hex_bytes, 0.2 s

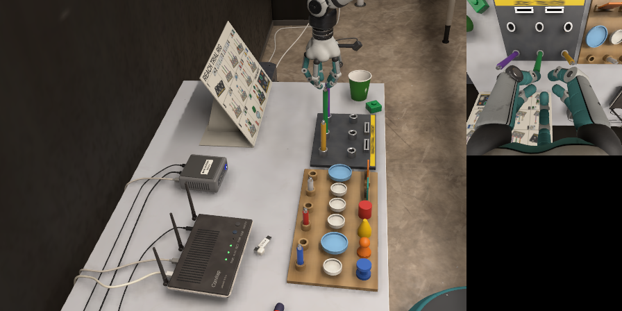R 186 847 1443, 0 100 1, -91 1 -41, 31, tips 0 -24 146, 23 -7 147, 13 19 146, -14 19 146, -22 -7 146. Base. Camera 1087, -6 61 79, 99 10 0

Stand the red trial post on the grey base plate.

9CD9638397EF80D803CD0800800800800800800800800800800800800800800800800800800
